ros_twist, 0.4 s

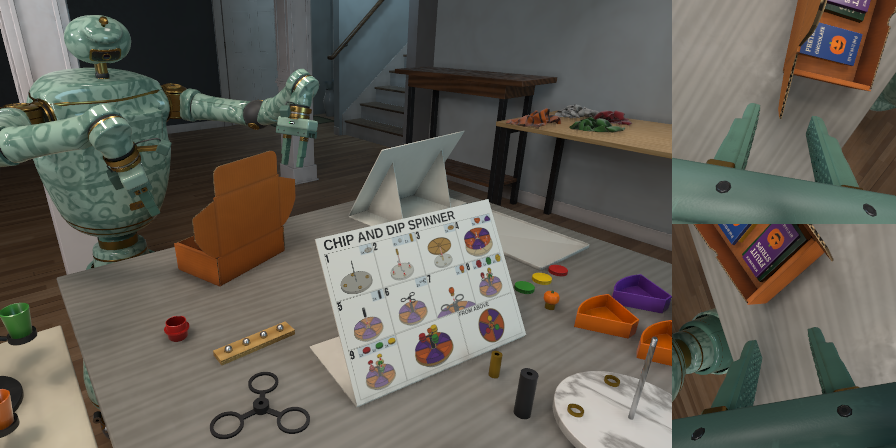R 554 -219 249, -13 41 -90, 86 -41 -31, 43. L 635 193 261, -1 -26 -96, -100 3 0, 43. Base. Camera 1459 -819 617, -51 77 -39, 83 55 -1

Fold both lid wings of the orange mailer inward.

right_twist: {linear: {x: 0.129, y: 0.016, z: -0.030}, angular: {x: 0.71, y: -0.75, z: 0.61}}
right_gripper: {position: 0.043}
left_twist: {linear: {x: 0.000, y: 0.000, z: 0.000}, angular: {x: 0.00, y: 0.00, z: 0.00}}
left_gripper: {position: 0.043}
cmd_vel: {linear: {x: 0.000, y: 0.000}, angular: {z: 0.000}}
